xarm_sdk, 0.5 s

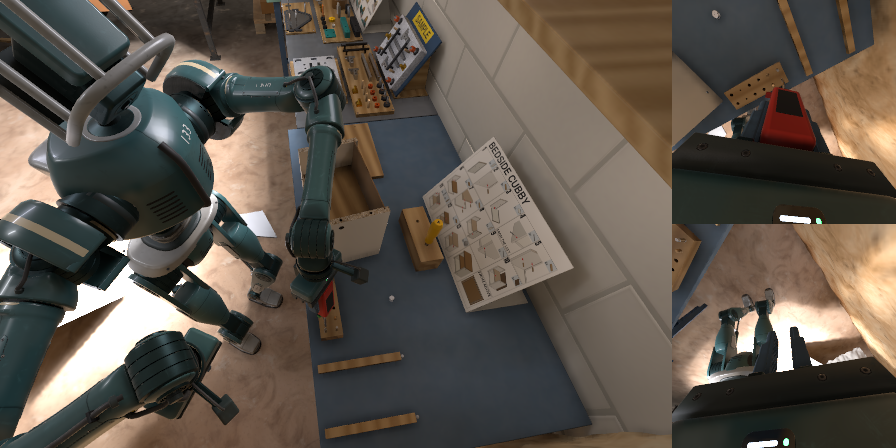R 327 -303 1115, -17 0 -98, 0 -100 0, 18. L 463 -84 1061, 9 -12 -99, -18 -98 10, 42. Base. Camera 567 -282 1712, -18 50 -85, 93 36 1
right.set_servo_cartesian([327.1, -302.9, 1114.8, 179.8, 10.1, -0.2])
right.set_gripper_position(137)
left.set_servo_cartesian([463.1, -84.2, 1060.8, 174.3, -6.2, -9.7])
left.set_gripper_position(323)
base.move(0.0, 0.0, 0.0)

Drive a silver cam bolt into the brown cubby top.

right.set_servo_cartesian([326.9, -302.9, 1114.9, 179.8, 10.0, -0.2])
left.set_servo_cartesian([457.7, -77.6, 1041.4, 171.9, -7.6, -9.4])
left.set_gripper_position(155)
base.move(-0.1, 0.3, 0.0)
